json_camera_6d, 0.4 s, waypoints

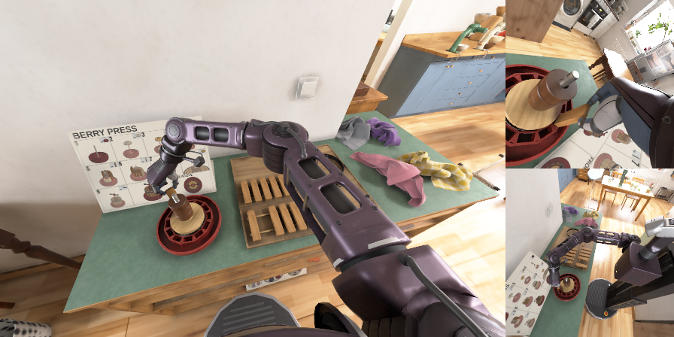R -260 65 519, -11 60 79, -73 49 -47, 13, tips 12 20 105, 13 55 106, 6 37 55, -8 35 50, -18 34 45. Base. Camera 1381, 0 -68 -74
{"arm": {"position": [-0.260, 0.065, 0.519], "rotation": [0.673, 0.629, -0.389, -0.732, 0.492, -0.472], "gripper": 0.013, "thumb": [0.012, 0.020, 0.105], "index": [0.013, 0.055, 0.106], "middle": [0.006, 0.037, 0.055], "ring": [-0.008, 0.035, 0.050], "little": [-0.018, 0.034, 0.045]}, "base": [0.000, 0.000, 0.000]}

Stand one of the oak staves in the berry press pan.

{"arm": {"position": [-0.260, 0.071, 0.528], "rotation": [0.674, 0.621, -0.400, -0.732, 0.491, -0.472], "gripper": 0.001, "thumb": [0.013, 0.027, 0.103], "index": [0.014, 0.048, 0.104], "middle": [0.006, 0.037, 0.055], "ring": [-0.008, 0.035, 0.050], "little": [-0.017, 0.034, 0.045]}, "base": [0.000, 0.000, 0.000]}
